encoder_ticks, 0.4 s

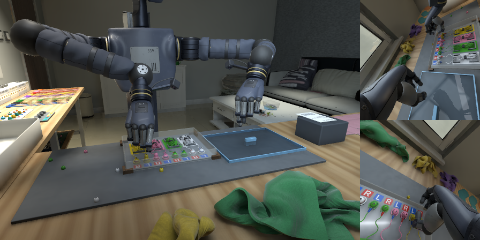R joints 98 25 -113 108 52 -75 104, 544 -70 58, 0 0 -100, 98 -18 0, 12, tips 18 28 107, 18 66 108, 6 43 74, -10 40 66, -22 39 59. L joints 87 65 -91 106 95 -50 -12, 529 238 104, 0 0 -100, -64 77 0, 7, tips 15 -31 125, 16 -63 126, 6 -43 74, -10 -40 66, -21 -39 59. Torso joints 548. Base. Camera 1110 -147 324, -91 28 -30, 29 96 -2
3161,2333,764,3276,2645,1195,3232,12,18,28,107,18,66,108,6,43,74,-10,40,66,-22,39,59,3036,2788,1009,3253,3130,1480,1912,7,15,-31,125,16,-63,126,6,-43,74,-10,-40,66,-21,-39,59,548,0,0,2048

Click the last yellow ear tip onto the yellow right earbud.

3204,2400,698,3212,2753,1598,2700,12,18,28,106,18,66,108,6,43,74,-10,40,66,-22,39,59,3036,2789,1009,3254,3130,1481,1911,7,14,-31,125,16,-62,126,7,-43,73,-10,-40,66,-21,-39,59,548,0,0,2048
